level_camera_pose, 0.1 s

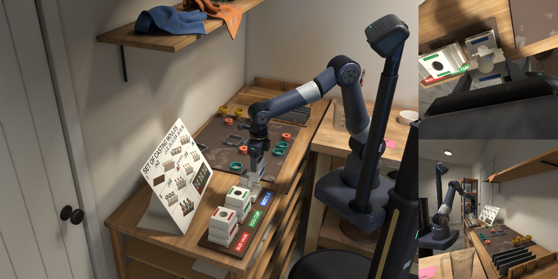R 180 874 1330, 3 100 8, 43 -9 90, 74. Base. Camera 1050, 0 50 87, 100 1 0
R545718582503600508543491590074 B500500500

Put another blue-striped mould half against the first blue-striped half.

R545727582503600508543492590064
